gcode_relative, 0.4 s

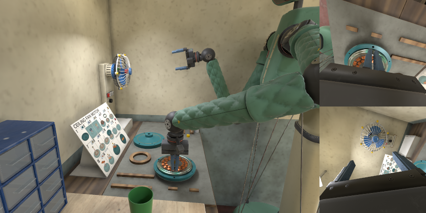R 701 1 1346, 98 11 -17, -10 -42 -90, 110. L 567 548 921, 0 -1 -100, 97 22 0, 6. Base. Camera 402 1270 1403, 30 -92 -27, -95 -31 0

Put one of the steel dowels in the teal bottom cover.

T2 G91 G1 X0.2 Y-0.3 Z-14.3 A0.0 B0.0 C0.0 S0.2
